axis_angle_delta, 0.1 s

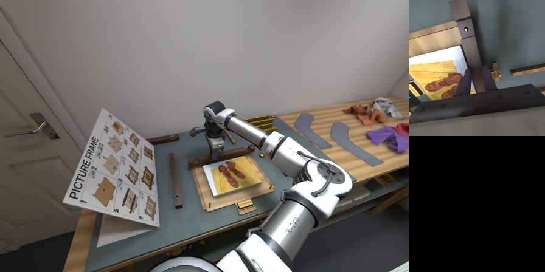R 700 -206 919, 0 -2 -100, 100 0 0, 25. Base. Camera 252 -25 1427, 74 -23 -64, -30 -96 0

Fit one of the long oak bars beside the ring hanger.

position: 0.0 0.2 0.0; rotation: 0.00 -0.23 -0.97 0.5; gripper: 0.0
base: 0.0 0.0 0.0
